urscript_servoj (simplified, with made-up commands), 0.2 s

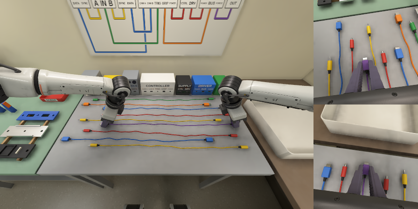R joints 84 49 -104 98 -114 97 -37, 463 -381 17, -1 -50 -87, -100 1 1, 17. L joints 91 28 -113 94 -102 95 -22, 463 254 17, 0 50 -86, 100 1 0, 17. Torso joints 332. Base. Head 0 48. Camera 149 0 499, 67 0 -74, 0 -100 0
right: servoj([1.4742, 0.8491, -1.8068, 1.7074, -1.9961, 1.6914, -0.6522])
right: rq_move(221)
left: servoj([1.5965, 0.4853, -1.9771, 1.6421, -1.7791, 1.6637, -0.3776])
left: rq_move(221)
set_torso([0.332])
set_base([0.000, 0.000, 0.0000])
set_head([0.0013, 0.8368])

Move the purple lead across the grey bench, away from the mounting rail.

right: servoj([1.4916, 0.8618, -1.7987, 1.7314, -1.9856, 1.7126, -0.6519])
right: rq_move(255)
left: servoj([1.6159, 0.4963, -1.9687, 1.6667, -1.7666, 1.6805, -0.3728])
left: rq_move(255)
set_base([0.000, 0.000, 0.0001])
set_head([0.0025, 0.8367])
